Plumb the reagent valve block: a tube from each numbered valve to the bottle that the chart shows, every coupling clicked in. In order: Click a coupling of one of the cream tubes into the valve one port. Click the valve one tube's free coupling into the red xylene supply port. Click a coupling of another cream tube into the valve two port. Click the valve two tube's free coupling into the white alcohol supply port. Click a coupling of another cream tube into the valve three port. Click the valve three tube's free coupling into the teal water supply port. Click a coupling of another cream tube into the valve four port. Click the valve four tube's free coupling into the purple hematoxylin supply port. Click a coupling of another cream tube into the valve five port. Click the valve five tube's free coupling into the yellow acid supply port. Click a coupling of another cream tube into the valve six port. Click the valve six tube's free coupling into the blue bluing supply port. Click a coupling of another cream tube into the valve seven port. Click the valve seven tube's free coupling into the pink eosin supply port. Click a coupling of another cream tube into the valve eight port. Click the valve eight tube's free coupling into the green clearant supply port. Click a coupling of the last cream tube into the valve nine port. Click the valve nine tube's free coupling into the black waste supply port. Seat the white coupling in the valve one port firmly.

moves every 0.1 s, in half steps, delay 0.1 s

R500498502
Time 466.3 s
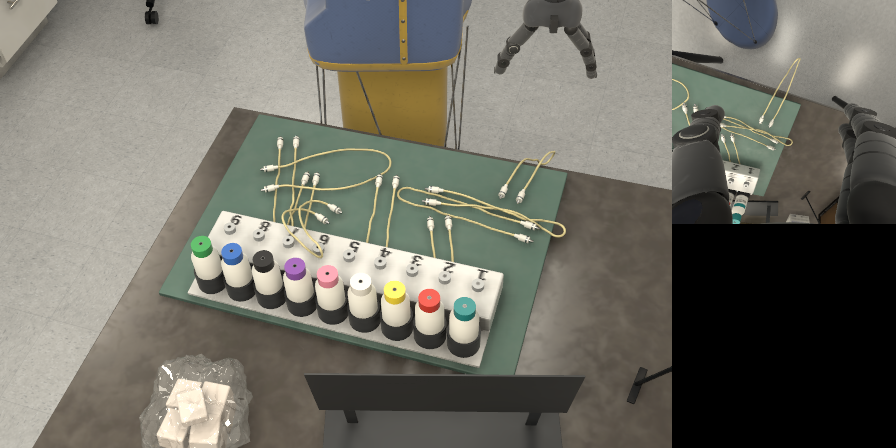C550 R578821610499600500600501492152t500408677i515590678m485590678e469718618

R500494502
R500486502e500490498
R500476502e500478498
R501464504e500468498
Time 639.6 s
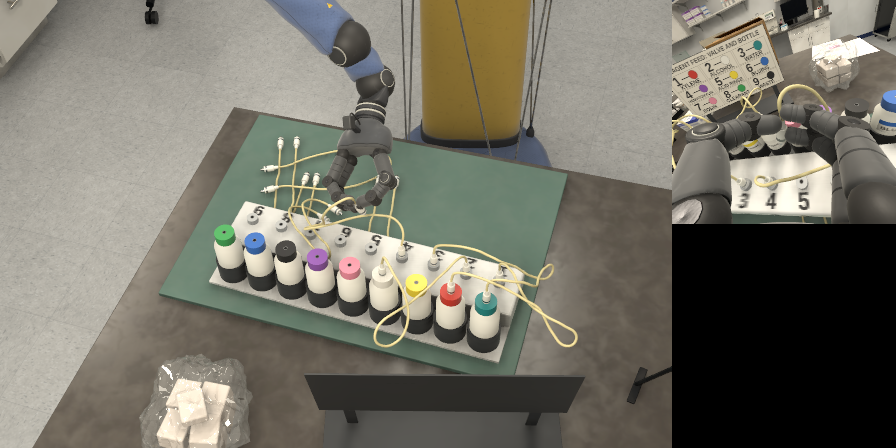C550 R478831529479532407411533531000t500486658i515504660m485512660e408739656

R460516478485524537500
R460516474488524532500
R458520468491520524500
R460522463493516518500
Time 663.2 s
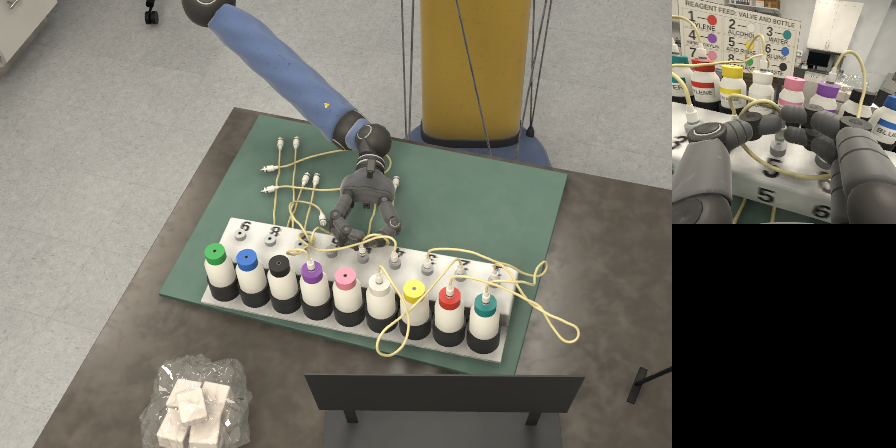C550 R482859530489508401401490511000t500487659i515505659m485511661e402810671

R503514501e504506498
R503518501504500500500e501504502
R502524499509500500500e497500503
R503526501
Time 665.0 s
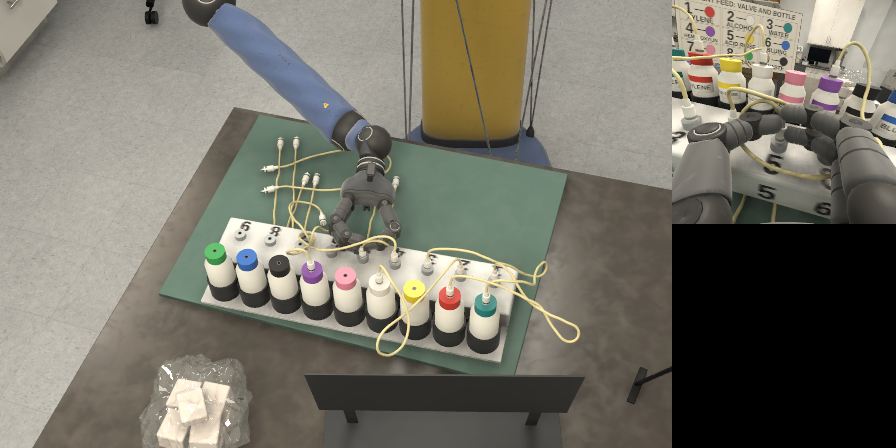C550 R482861529488511401401490511000t500487659i515505659m485511661e402810671

Rt500490502i500516501m500510500
Rt500489502i500516501m500511500
Rt500489502i500509501
R503498503t500492501m500505500
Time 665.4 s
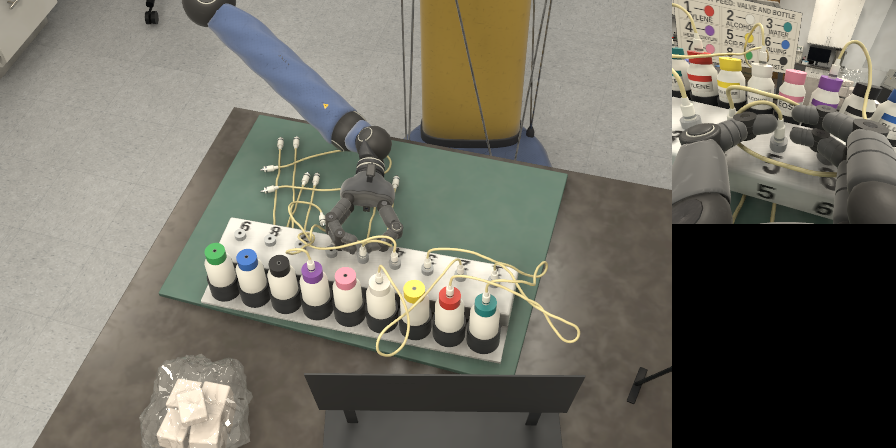C550 R481862529488511401401490511018t500479659i515520660m485520660e402810671

Rt500495499m500503500
hold
Rt500498500
R504496505t500496501i500502501m500503501
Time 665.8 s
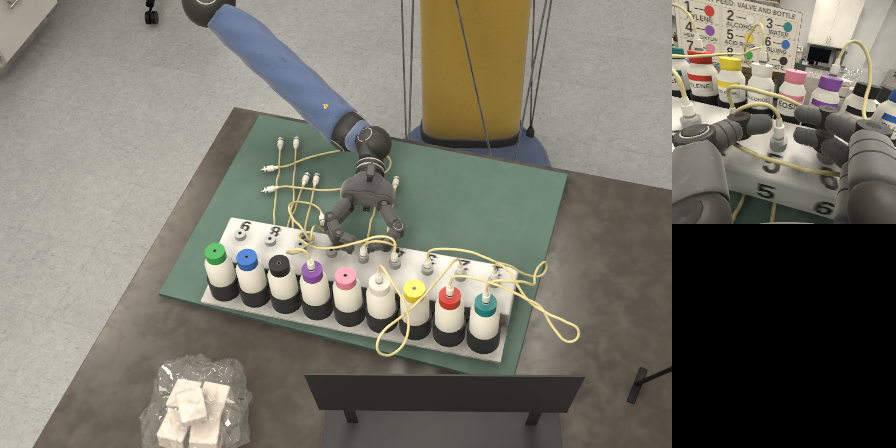C550 R481862529488511401401490511025t500475658i515521660m485523660e402810671

R505494522m500503500e495498504
R505492541i500502500e488496512
R504486559m500501500e481498521
R500480574500500504500t500498501e475496528
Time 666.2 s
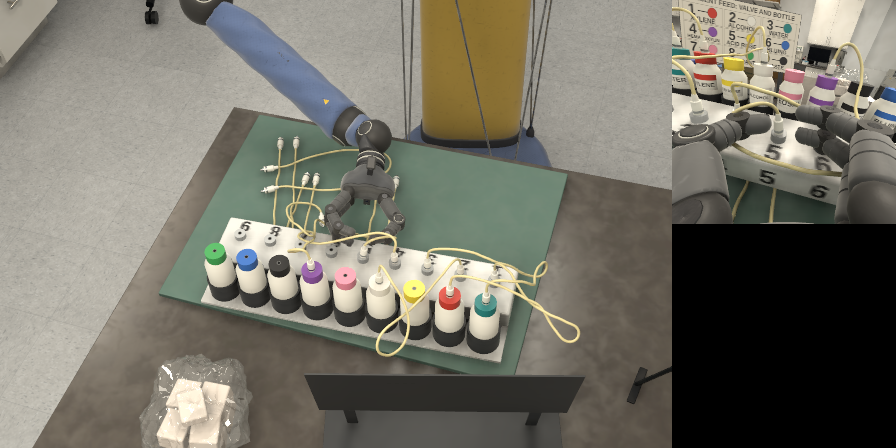C550 R482861535488511401401490510028t500473658i515523660m485525660e401809672

R490474583500498526500t500499501m500499500e466482532
R479468581505494552500t500502500m500498500e460464533
R474470566511488570500t500503500e452446536
R472472545516482578500e446426541
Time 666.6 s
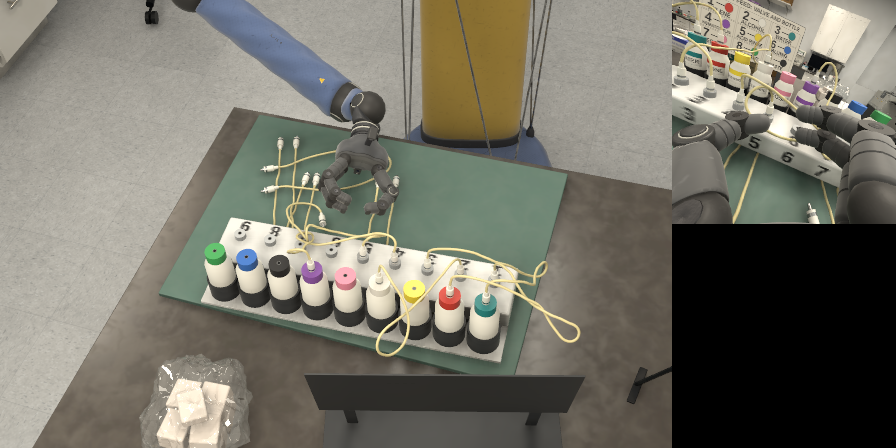C550 R478855554490512401410457504028t500473659i515523660m485524660e391801680

R474478531520474570500e438410553
R477482523523470558500e435398565
R478486519525468548500
R479486516527466543500
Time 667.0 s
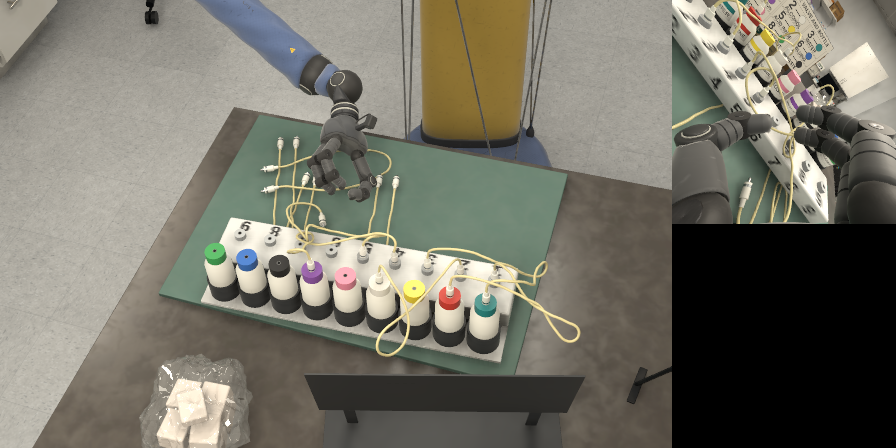C550 R473852559502525403440423479026t500475659i515523660m485524660e379783692

R478488514528464540500
R477488512530460544500e469414548
R477488512531456547500
R478490510530454550500
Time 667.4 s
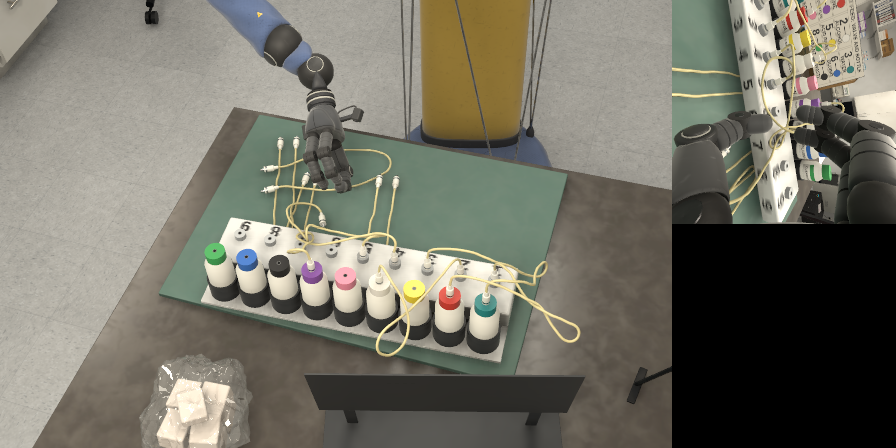C550 R468851561517546413478415451026t500475659i515523660m485524660e373766701

R477492508528454553500e502432495
R476492506526454554500e511432480
R480492504527452556500e520436465
R486494504524452555500e528436453
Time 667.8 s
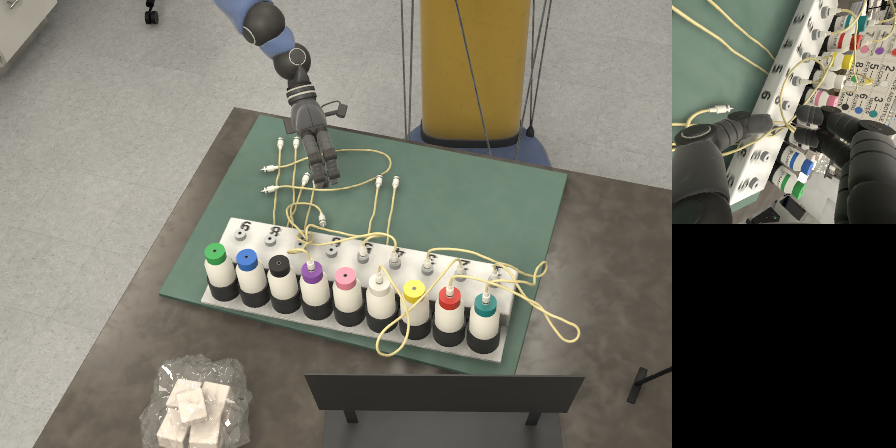C550 R463851563522568430532428439026t500475659i515523660m485524660e374753698

R488498503524450555500e536436443
R489500500526450554500e548438429
R491502500526450550500e556438423
R493504499527448547500e560448422
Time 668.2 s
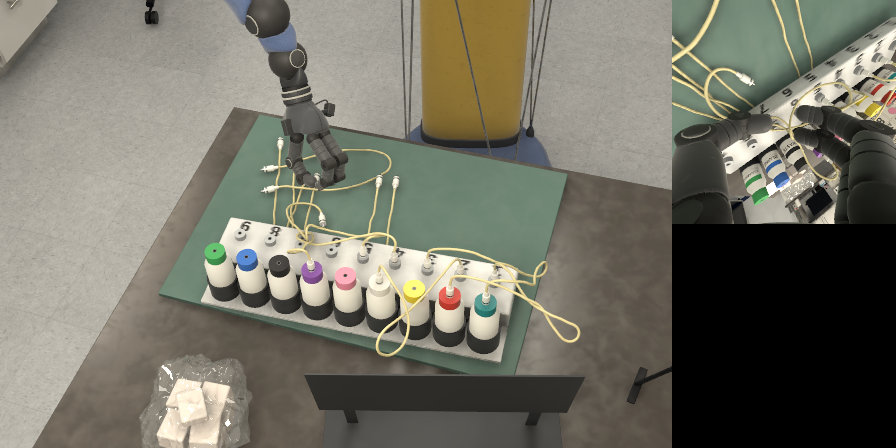C550 R461852564516584448572454448026t500475659i515523660m485524660e380743689

R495506498528446544500e560472422
R497510499531444541500
R499512498532444534500
R503512497534446527500
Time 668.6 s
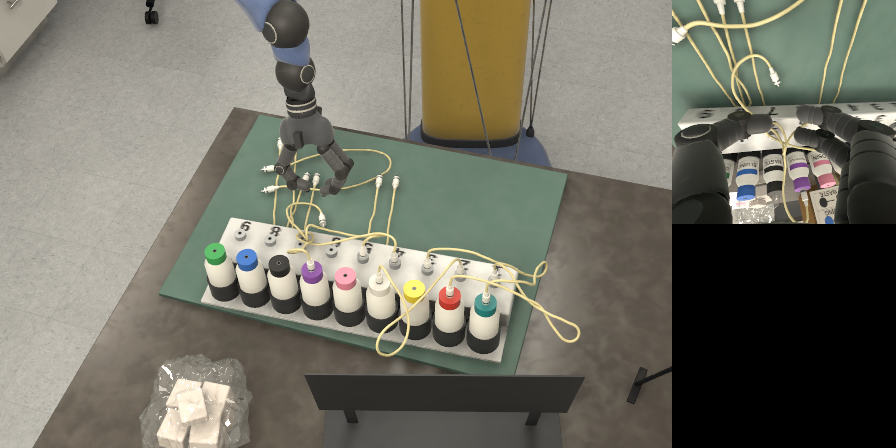C550 R459856564506596471597488479026t500475659i515523660m485524660e393734673

R505516496534452518500
R505522496531460511500e570506430
R504526498525468507500e553532442
R504532500515480504500
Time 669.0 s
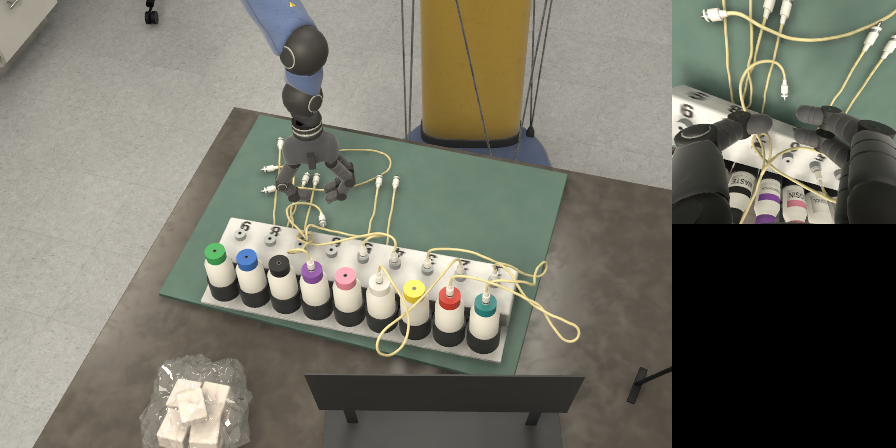C550 R459861563501600495599500512026t500475659i515523660m485524660e408731658

R503530503507490501500
R503514503
hold
hold
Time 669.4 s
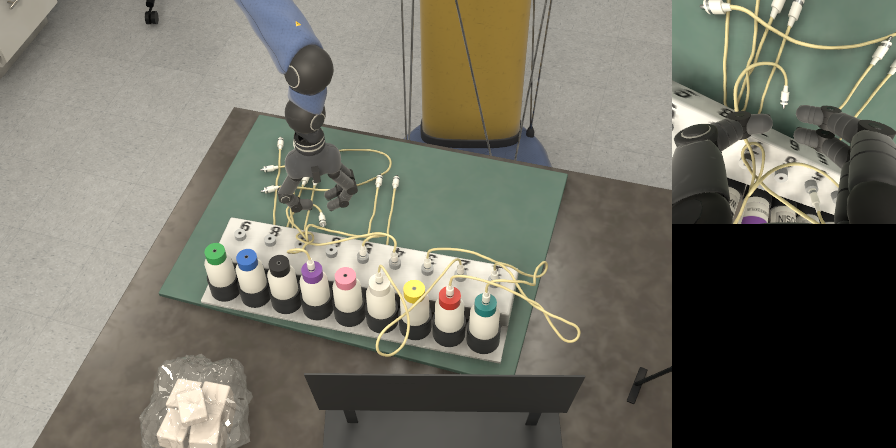C550 R459866563500600500598500519026t500475659i515523660m485524660e413735653

R503496501
R501502506
R499512518501502502500
R499522529500504504500
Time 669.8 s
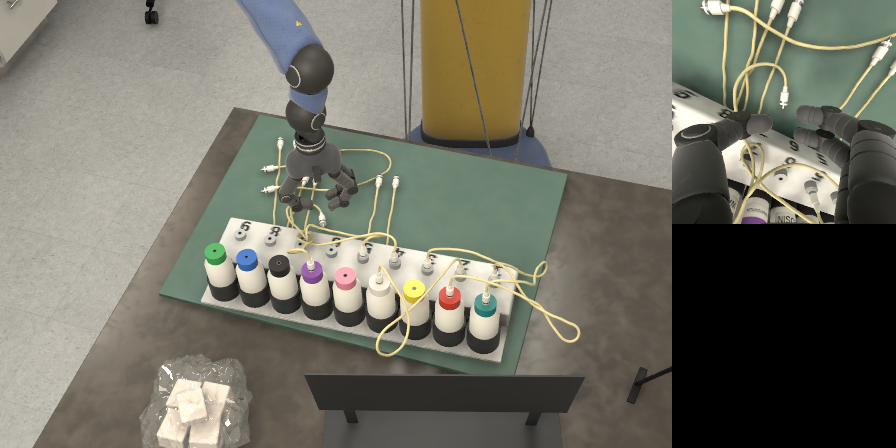C550 R459867564500600500598500519026t500475659i515523660m485524660e413736653

R499530533498506505500
R499536529500506504500
R502538519499504503500
R502534510
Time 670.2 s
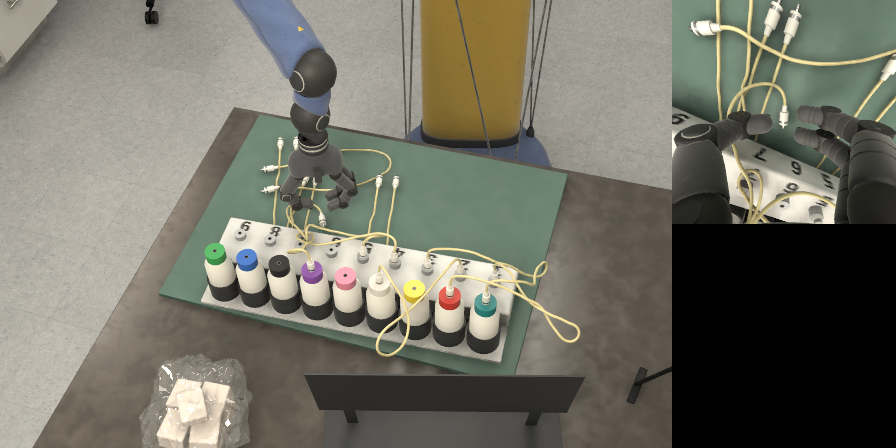C550 R458875570497600500599503515026t500475659i515523660m485524660e410739654

R502528506
R502524504e509516490
R501520502
R503514501t500504500i500495500m500495500
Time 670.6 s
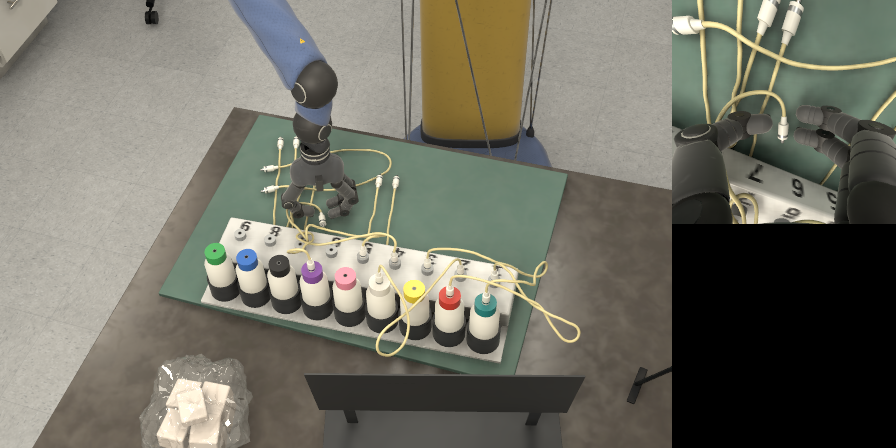C550 R458881571497600500599504515026t500475659i515523660m485524660e410743653

R502510504
R503506501t500504499i500495500m500495500
R503502501t500504499i500495500m500495500
Rt500499500i500495500m500495500
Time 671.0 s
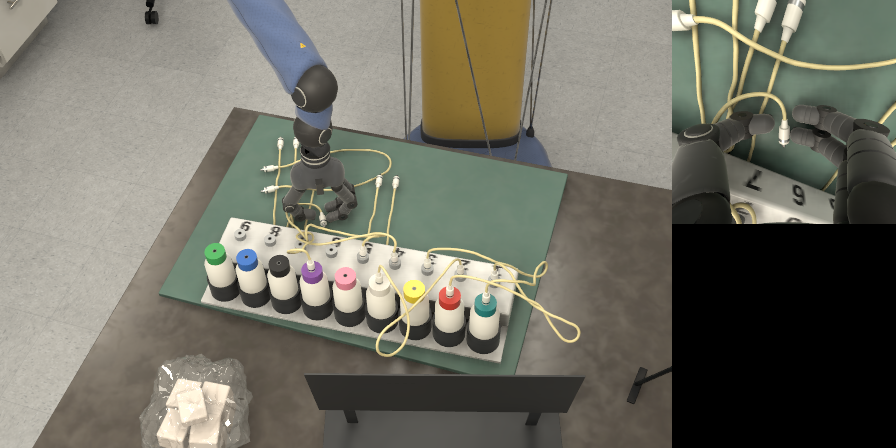C550 R458884571496600499599504515019t500477659i515518660m485519660e411744652

Ri500495500m500495500
Rt500498500i500495500m500495500
Ri500495500m500495500
Ri500495500m500495500
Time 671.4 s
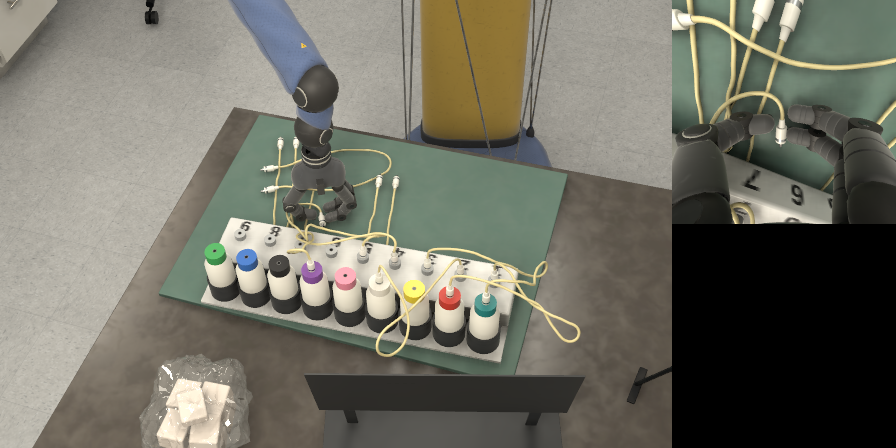C550 R459884571497600499599503515013t500477658i515512660m485513660e411744652

R499498503i500495500m500501500
Ri500496500
R501496502i500495500
Ri500496500
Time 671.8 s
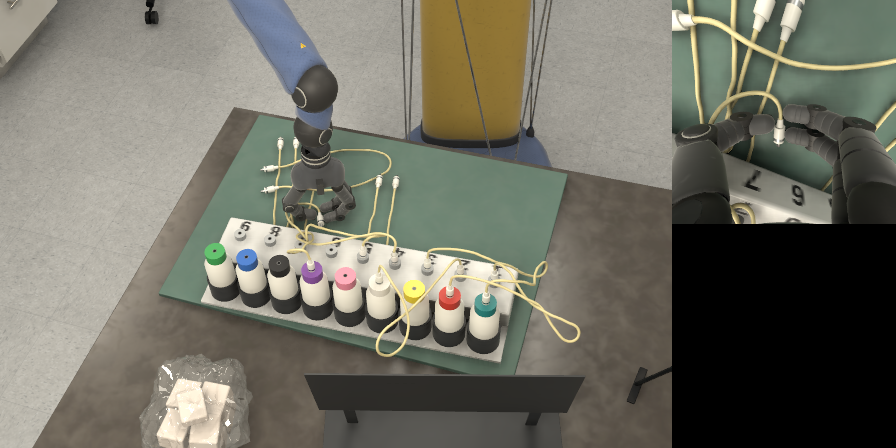C550 R458884571497600499599503515010t500477658i515507660m485513660e411744652

Ri500496500
Rt500505499i500500499m500498499
Rt500508498i500498498m500495498
R501494502t500511496i500496497m500493497
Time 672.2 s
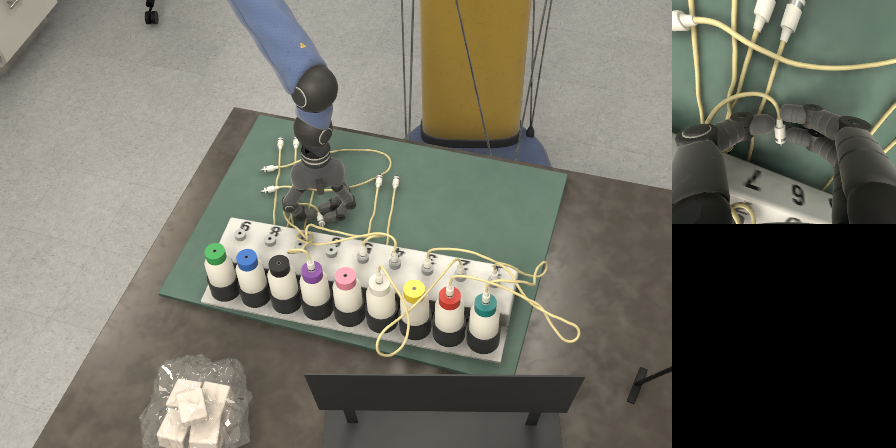C550 R458884571497600499599503515007t500479658i515504659m485513659e411744652

R503488501t500501501i500501501m500501501
R503480501t500503500i500498500m500498500
R503474503t500507497i500496498m500495498
R503466503t500509496i500493497m500493497
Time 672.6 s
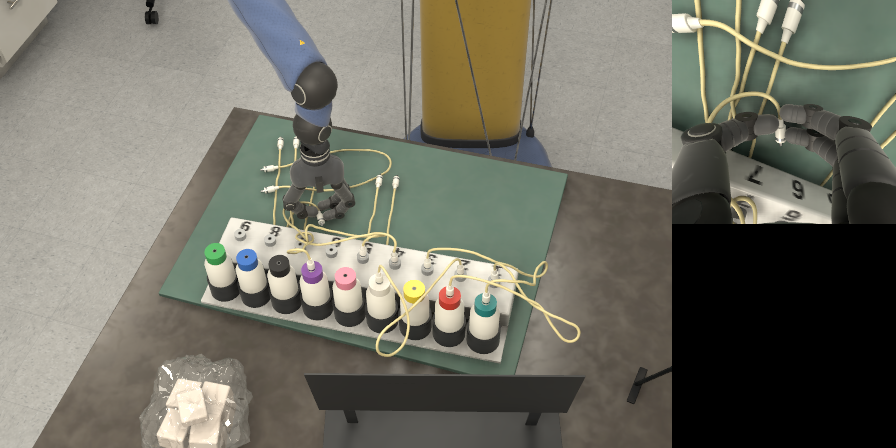C550 R458880571497600499599503515002t500483658i515504659m485512660e410743653

R503458501t500509496m500492497
R503460501t500507497i500495498m500494498
Rt500505498i500497499m500496499
hold
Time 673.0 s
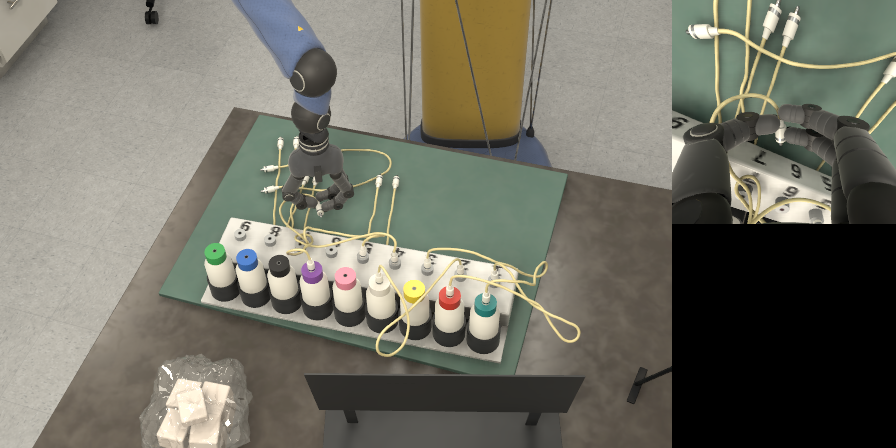C550 R458874571497600499599503515001t500484659i515503660m485511660e409739655

R501498502m500495498
hold
R503488503t500507496i500495497m500494497
R503472503t500508496e506486498
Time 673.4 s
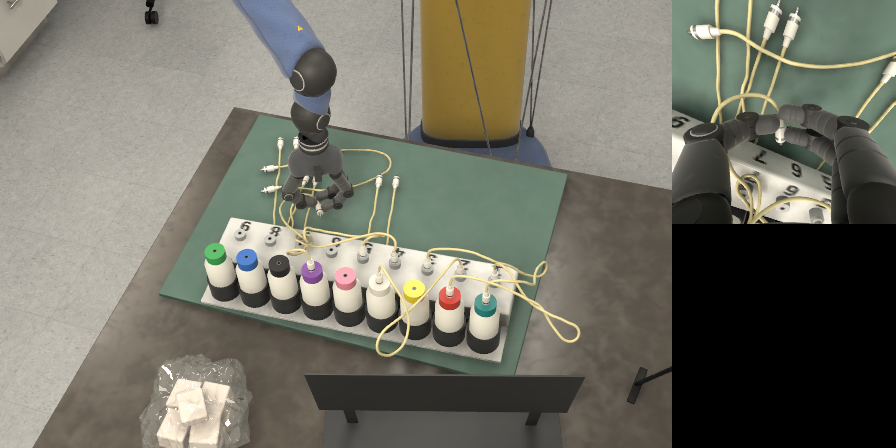C550 R458874571497600499599503515001t500484659i515503660m485511660e409739655

R503452501m500494497
R506434499i500495497
R509424496499492503500m500493497
R515422494493472505500i500494497
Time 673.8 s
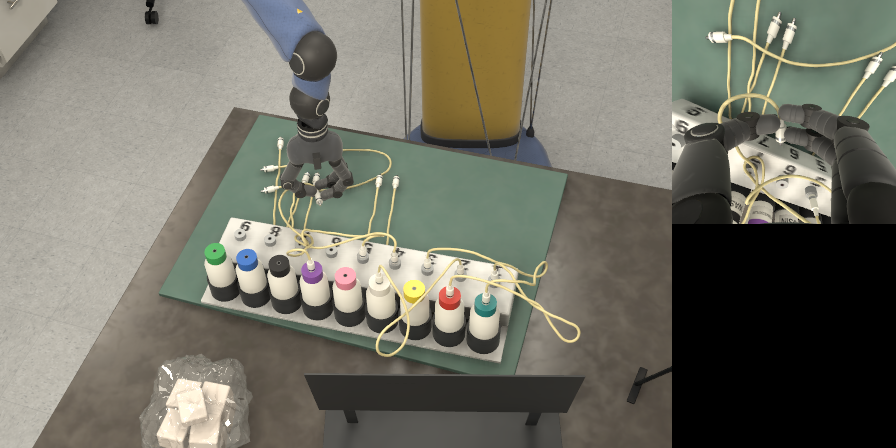C550 R459863570496600499599504516000t500484659i515503660m485511660e409734656

R518428490490456507500t500508495e507452510
R518442490488448507500e505458511
R519454488488446507500t500510494i500494496m500492496e499468513
R519462488486446508500t500511493i500492495m500490495e497476512
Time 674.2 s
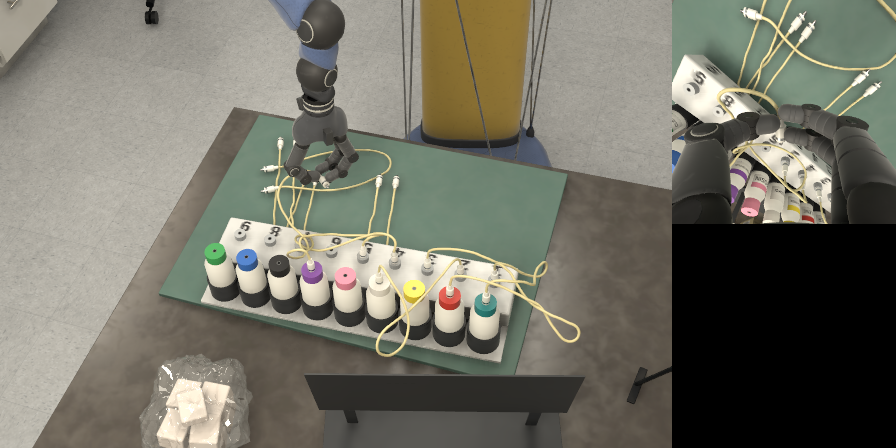C550 R462849568494599489588511547000t500484659i515502660m485511660e410723659

R520466487484446509500t500513493e486492517
R520470487482446510500t500514492i500491494m500488494e477514517
R520472485481448511500t500515490i500490493m500487493e476512519
R522472481481448512500
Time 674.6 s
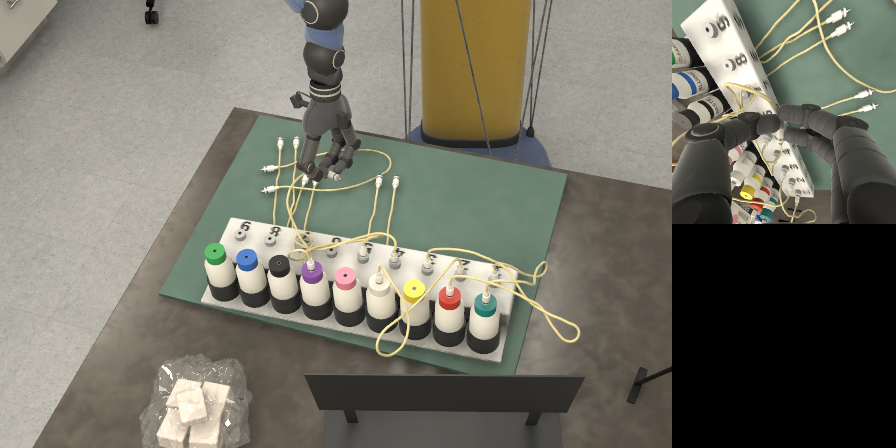C550 R466842564494597475560523577000t500485660i515502660m485511660e407720663

R525472483481448512500
R528474479480450513500e478520514
R527476477480450515500e473530514
R526478475479450516500e481518512
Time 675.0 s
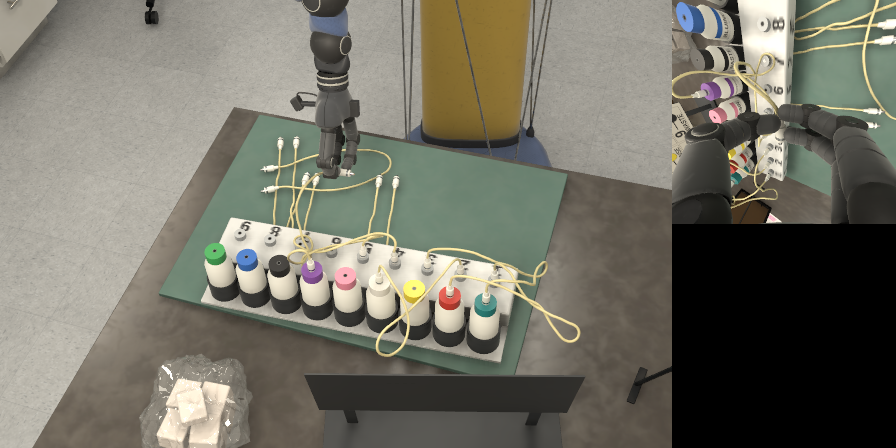C550 R471837559497592460523539589000t500485659i515502660m485511660e404720666

R528478475479450516500
R532480473478452519500
R533482470476454521500
R533484470475454524500
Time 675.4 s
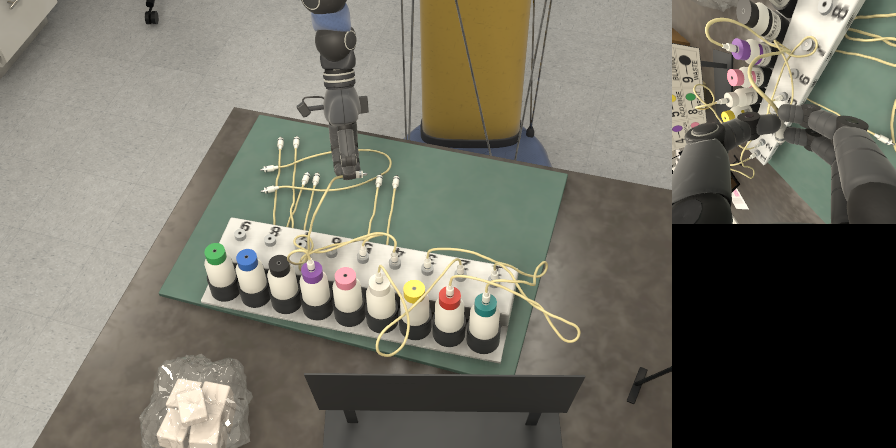C550 R477833552503584446484553583000t500485659i515502660m485511660e402722668

R532486469476454526500e499504498
R532488469474456526500e497516497
R533488466473460529500e488540497
R531492467474462531500
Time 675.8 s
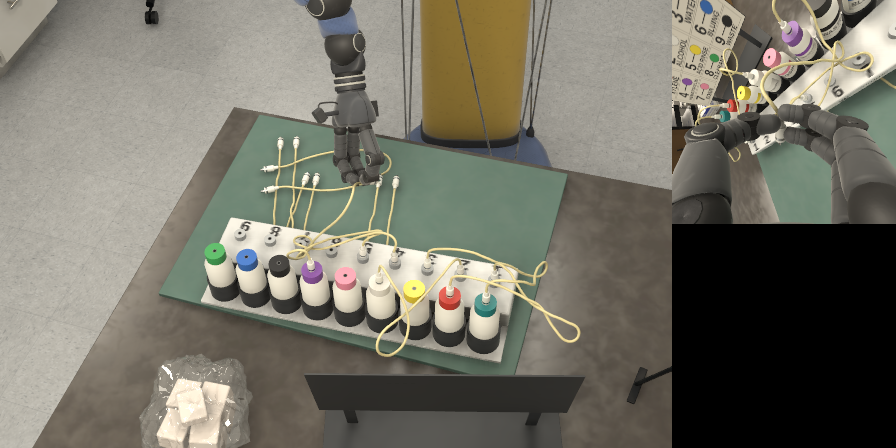C550 R484831544507575434447559561000t500485659i515502660m485511660e402722667

R532492464473462534500
R534494463472466536500e508522483
R535496465472470536500e505542481
R536498463471474539500e513536475
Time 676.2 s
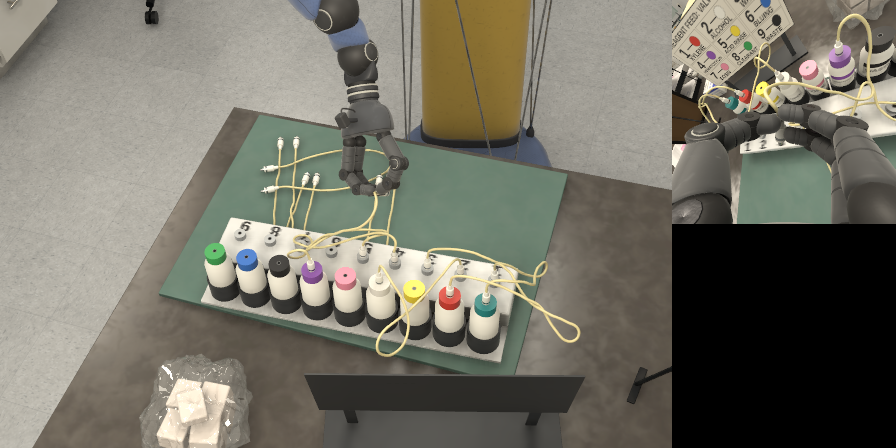C550 R491829535508563423419549532000t500485659i515502660m485511660e404727663

R535500456468480538500
R540504452467490534500e535538456
R542506447465500530500e542562447
R538512446465510524500e555560441
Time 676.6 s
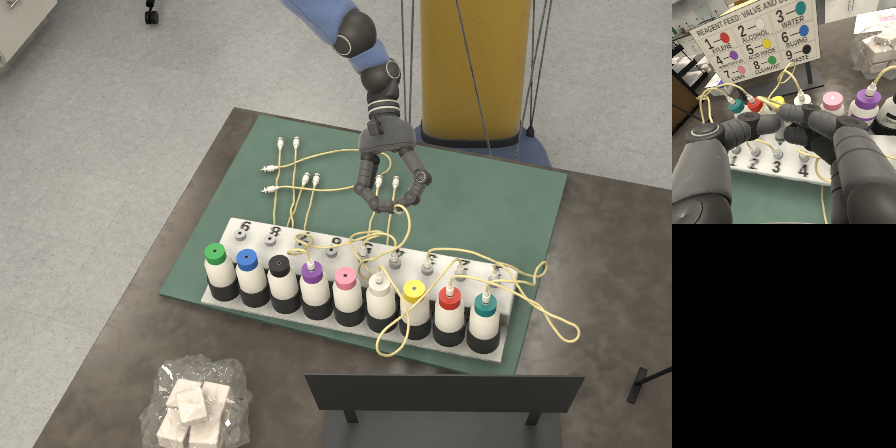C550 R499829524503546411405529512000t500485659i515502660m485511660e410733655

R535514450465516520500
R532514453465520520500
R527516456468522522500
R522516455471522524500
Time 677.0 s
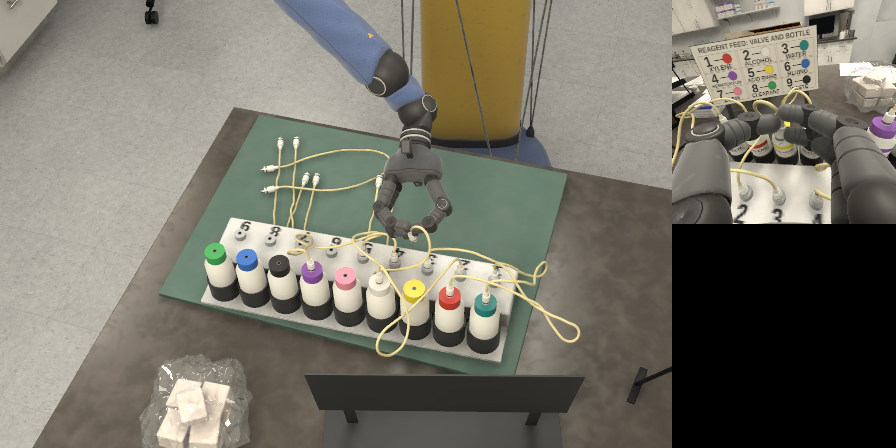C550 R505832511484520403403515519000t500485659i515502660m485511660e431744638

R518520455476522521500
R509520450481518517500
R500522450488512512500
R494514457493506505500
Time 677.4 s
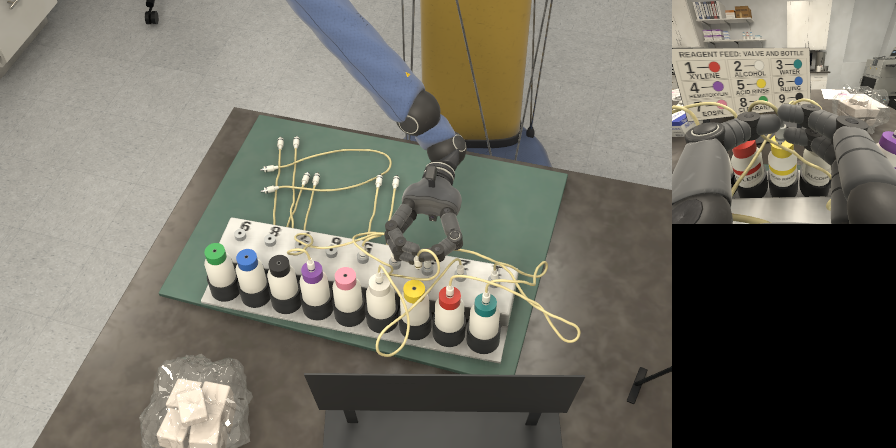C550 R506836501471505404405506529000t500485659i515502660m485511660e446750630

R494508470
R496500486
Rt500514491i500490494m500488494
Rt500511494i500493496m500491496
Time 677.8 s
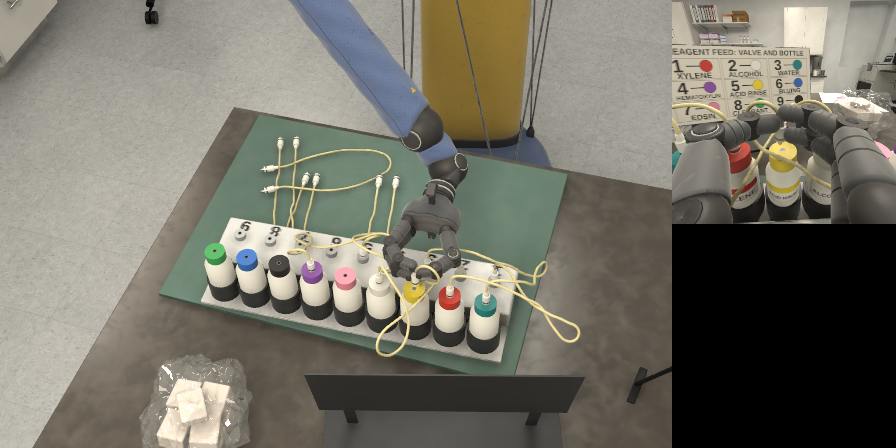C550 R505838495469503405405505531000t500485659i515502660m485511660e452754627

Rt500508495i500496497m500493497
hold
Rt500508495
Ri500495497
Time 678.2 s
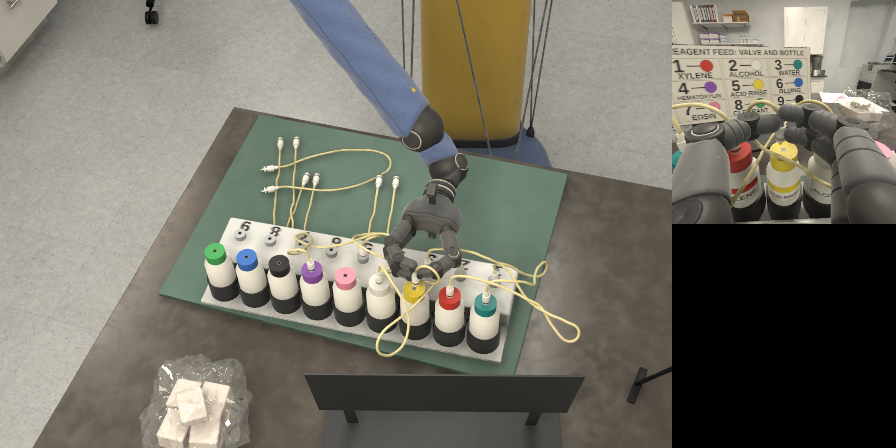C550 R505838495469503405405506531000t500484660i515503660m485511660e452754627

hold
R500496504505500502500
R494496507511500506500
R494500507509500505500
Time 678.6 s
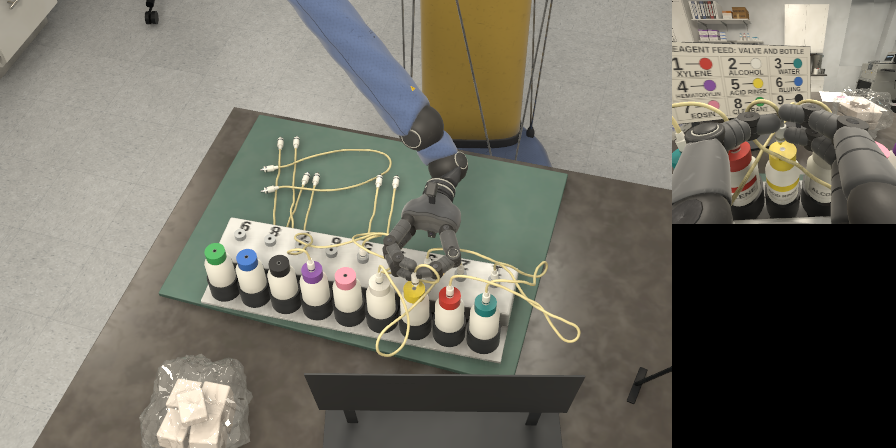C550 R505838495469505405405504531000t500484660i515503661m485511660e451754628

R499506503
R505506496
R509502490
R510498487e509518496
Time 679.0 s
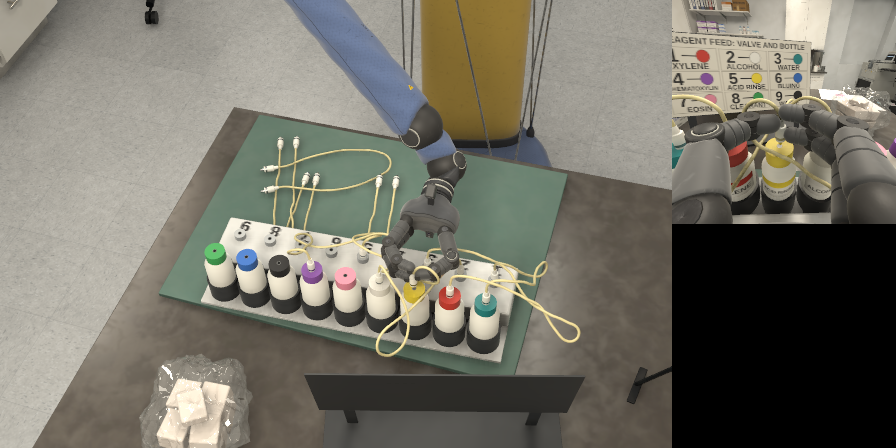C550 R504840495469507405405501531000t500484660i515503661m485511660e450755628

R510496489
R506496493
hold
R500494509
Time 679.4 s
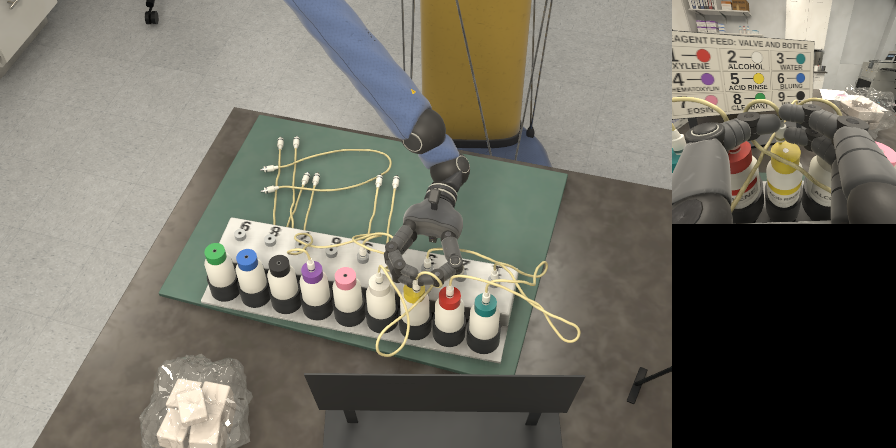C550 R506840492469507405405501531000t500484659i515503661m485511660e451757627

R497492514
R496492515
R497492512
hold
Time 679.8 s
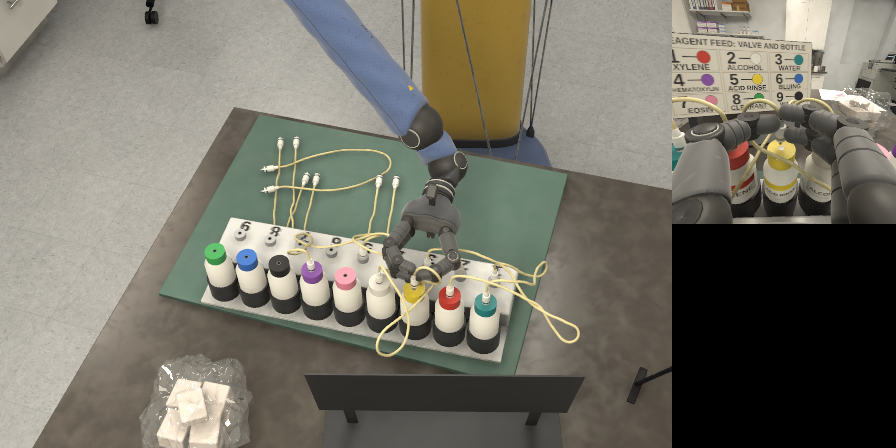C550 R505839495469507405405501531000t500484659i515503661m485511660e449755628

hold
hold
hold
R505492502502500499500
R507492501506500498500
